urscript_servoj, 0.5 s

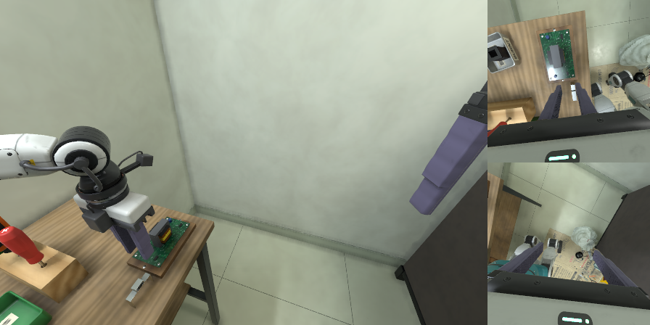R joints -8 133 37 109 138 -95 39, 336 -285 1157, 0 0 -100, 0 -100 0, 128. L joints 116 58 -115 119 -80 80 42, 395 253 929, 1 0 -100, -28 -96 0, 35. Torso joints 334. Base. Camera 159 4 1324, 84 4 -54, 4 -100 0
servoj([-0.1414, 2.3138, 0.6487, 1.9005, 2.4091, -1.6641, 0.6803]) # right
rq_move(0) # right
servoj([2.0317, 1.0050, -2.0158, 2.0807, -1.3938, 1.4043, 0.7282]) # left
rq_move(185) # left
set_torso([0.334])
set_base([0.000, 0.000, 0.0000])

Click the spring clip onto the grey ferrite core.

servoj([-0.1402, 2.3134, 0.6485, 1.9023, 2.4083, -1.6635, 0.6814]) # right
servoj([1.9930, 1.0860, -2.0824, 2.2486, -1.5043, 1.3456, 0.8265]) # left
rq_move(191) # left
set_base([0.000, 0.000, -0.0001])
